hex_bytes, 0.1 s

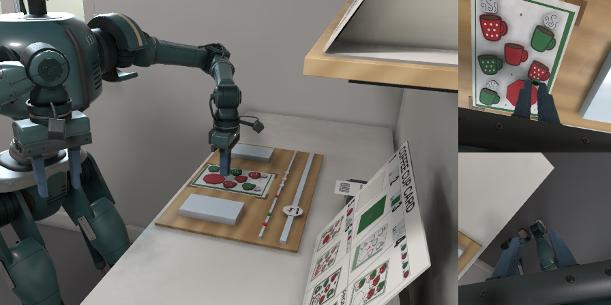R -281 368 695, -1 100 0, -78 0 -63, 45. L 6 535 1122, 0 100 -1, -29 -1 -96, 11. Base. Camera 588, 1 39 92, 100 -3 0

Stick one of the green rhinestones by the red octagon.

800800800800800800972711783826800800800ED1800800800
